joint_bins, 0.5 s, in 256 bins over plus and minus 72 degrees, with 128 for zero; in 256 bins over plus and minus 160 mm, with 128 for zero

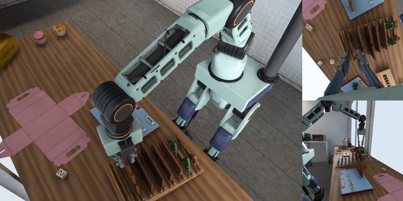R joints -18 38 -16 73 10 71 103, 606 78 1053, -1 -1 -100, -98 20 1, 21. Torso joints 381. Base. Camera 727 341 1690, -40 -48 -78, -77 63 0

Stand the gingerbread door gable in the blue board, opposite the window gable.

127 128 129 129 128 126 126 40 128 128 128 128
